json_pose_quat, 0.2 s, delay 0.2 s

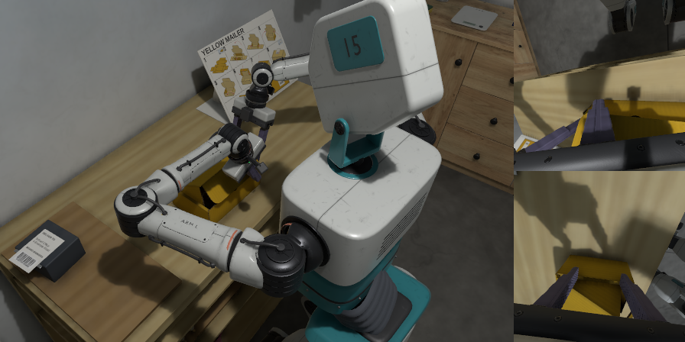R 504 -125 89, -2 33 -94, -100 -7 0, 85. L 398 -67 98, 10 -43 -90, -6 90 -44, 0. Base. Camera -229 599 1025, 49 -52 -70, -73 -69 0
{"right": {"position": [0.504, -0.125, 0.089], "rotation": [0.113, -0.722, 0.672, 0.122], "gripper": 0.085}, "left": {"position": [0.398, -0.067, 0.098], "rotation": [0.041, -0.040, 0.973, -0.222], "gripper": 0.000}, "base": [0.000, 0.000, 0.000]}

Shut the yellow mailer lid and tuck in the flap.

{"right": {"position": [0.503, -0.126, 0.076], "rotation": [0.108, -0.723, 0.673, 0.115]}, "left": {"position": [0.429, -0.044, 0.093], "rotation": [0.010, -0.033, 0.991, -0.131]}}
